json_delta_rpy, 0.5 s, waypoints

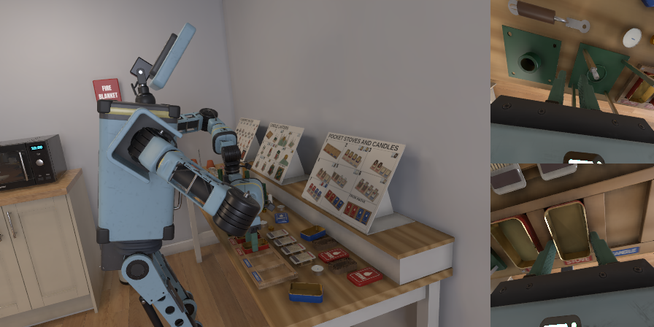R 311 -203 835, 0 1 -100, 0 -100 -1, 59. L 349 101 908, -1 0 -100, 2 -100 0, 23. Base. Camera 2 -1222 1386, 29 93 -23, 94 -32 -10

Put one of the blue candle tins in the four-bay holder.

{"right": {"position": {"x": 1.5, "y": 0.0, "z": 11.9}, "rotation": {"roll": 0.0, "pitch": -0.1, "yaw": 0.0}, "grip": 0.58}, "left": {"position": {"x": -0.2, "y": -0.1, "z": -0.3}}, "base": {"forward": -0.2, "left": 0.2, "turn_left": 0.0}}
